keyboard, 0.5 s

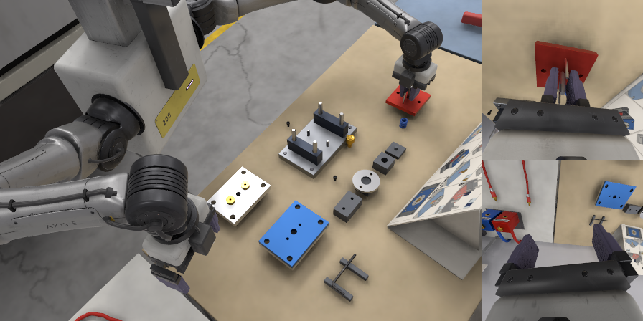R -165 597 276, 0 100 0, 40 0 91, 94. L 337 907 859, 0 100 0, 74 0 -67, 18. Base. Camera 967, -12 80 59, 99 15 0

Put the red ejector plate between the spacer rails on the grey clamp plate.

L> x11
